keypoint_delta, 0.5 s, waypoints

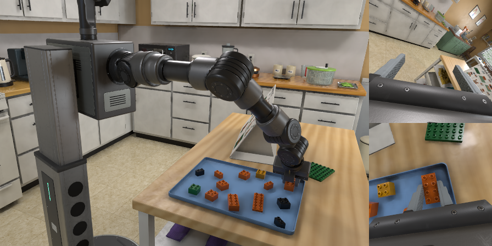R 390 509 891, 27 82 51, 88 0 -47, 31. L -370 218 1733, 82 28 50, 57 -40 -72, 110. Camera 537, 1 32 95, 100 -2 0

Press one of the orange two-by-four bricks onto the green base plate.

R507462508529499485475499512 L500500500
